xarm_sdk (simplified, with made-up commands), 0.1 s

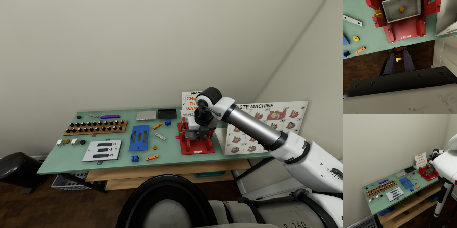R 528 -152 192, 0 -1 -100, 0 -100 1, 21. Base. Camera 249 -6 655, 68 -5 -73, -8 -100 0
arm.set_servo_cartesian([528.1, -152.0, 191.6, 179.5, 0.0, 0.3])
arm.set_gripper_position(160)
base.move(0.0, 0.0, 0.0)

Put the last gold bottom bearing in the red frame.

arm.set_servo_cartesian([528.2, -151.6, 191.5, 179.5, 0.0, 0.3])
arm.set_gripper_position(84)
base.move(4.0, -1.9, 0.0)
